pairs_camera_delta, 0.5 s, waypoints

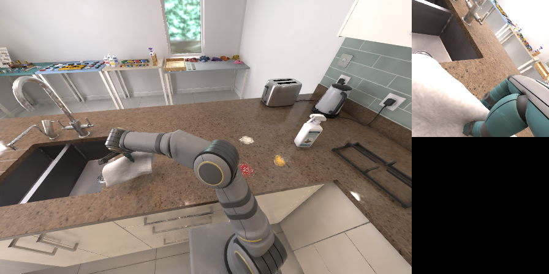R -330 92 610, 0 74 68, -53 -57 62, 7, tips 12 23 105, 18 42 105, 4 44 106. Base. Head -9 43. Camera 620, 0 -73 -68

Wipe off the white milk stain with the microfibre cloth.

position x=+104 y=-34 z=+41 rotation rx=+0.1 ry=+8.4 rz=+7.8 grip=-7 thumb thumb_x=+5 thumb_y=+37 thumb_z=-17 index index_x=-3 index_y=-24 index_z=-14 middle middle_x=+0 middle_y=-13 middle_z=-8 | base forward=+0 left=+0 turn_left=+0.0
